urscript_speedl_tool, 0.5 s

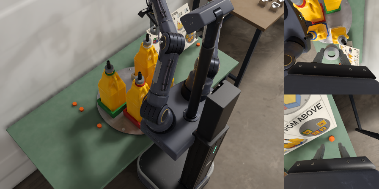R 422 1538 1632, 0 100 0, 93 0 37, 46. L 65 1118 1236, 0 100 0, -46 0 89, 49. Base. Camera 1620, 0 81 58, 100 0 0

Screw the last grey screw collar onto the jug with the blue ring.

speedl(in_tool([-0.001, 0.001, -0.001, 0.00, 0.00, 0.00]), a=5) # right
rq_move(149) # right
speedl(in_tool([0.021, -0.195, 0.037, 0.00, 0.00, -0.41]), a=5) # left
rq_move(165) # left
set_base([0.000, 0.000, 0.000])
